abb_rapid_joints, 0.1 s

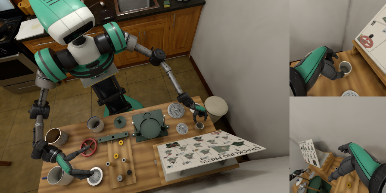R joints 30 46 -11 97 84 -50 41, 589 -217 1104, 16 89 -43, 98 -18 1, 96, tips 15 -12 123, 21 106 124, 4 106 125, -13 107 122, -28 104 102. L joints 53 45 -60 55 21 -41 118, 680 463 855, 58 -20 -79, -31 -95 1, 33, tips 15 -13 124, 15 -80 125, 6 -43 74, -10 -40 66, -22 -39 59. Torso joints 311. Base. Camera 793 33 1762, -47 19 -86, 50 86 -9
T_ROB_R: MoveAbsJ [30.5,45.8,-10.7,96.5,84.2,-50.2,41.4], vmax, fine, tool0;
T_ROB_R: g_MoveTo 96.0;
T_ROB_R: Set_thumb [15.0,-12.1,123.1];
T_ROB_R: Set_index [21.1,105.7,124.2];
T_ROB_R: Set_middle [4.0,106.3,125.3];
T_ROB_R: Set_ring [-12.5,106.7,121.6];
T_ROB_R: Set_little [-28.1,104.4,102.2];
T_ROB_L: MoveAbsJ [53.3,45.2,-59.6,55.2,21.1,-40.9,117.8], vmax, fine, tool0;
T_ROB_L: g_MoveTo 33.3;
T_ROB_L: Set_thumb [14.7,-13.3,124.5];
T_ROB_L: Set_index [14.6,-79.7,125.2];
T_ROB_L: Set_middle [6.0,-43.4,73.7];
T_ROB_L: Set_ring [-9.8,-40.0,66.0];
T_ROB_L: Set_little [-21.5,-38.9,59.4];
Set_torso [310.6];
Set_base [0.0,0.0,0.0];

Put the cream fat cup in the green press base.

T_ROB_L: MoveAbsJ [53.5,44.5,-59.7,54.3,20.9,-40.6,117.7], vmax, fine, tool0;
T_ROB_L: g_MoveTo 33.8;
T_ROB_L: Set_thumb [14.8,-12.8,124.4];
T_ROB_L: Set_index [14.7,-79.8,125.2];
T_ROB_L: Set_middle [6.1,-43.7,73.4];
T_ROB_L: Set_ring [-9.8,-39.9,66.0];
T_ROB_L: Set_little [-21.3,-38.9,59.4];
Set_base [0.1,0.0,0.0];
